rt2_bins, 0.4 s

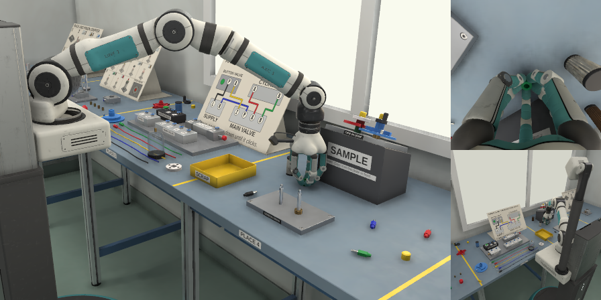R 622 -415 19, 0 0 -100, 100 -9 0, 15, tips 0 -13 147, 14 -5 146, 10 14 147, -9 14 148, -14 -4 147. Base. Camera -376 -1332 590, 57 75 -34, 80 -60 1

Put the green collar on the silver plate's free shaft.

0 118 124 166 115 110 122 254 128 128 128 127 129 127 127 127 127 129 126 127 129 129 128 128 128 128
